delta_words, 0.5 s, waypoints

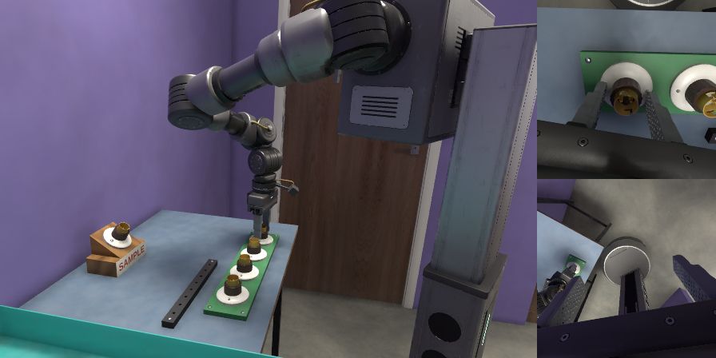R 188 -31 1231, 0 100 0, 84 0 53, 110. L -2 408 927, -1 100 0, -39 0 -92, 49. Camera 453, 1 26 97, 100 -4 0

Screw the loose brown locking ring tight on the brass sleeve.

R right 0 tipaway 0 L right 0 ccw 31
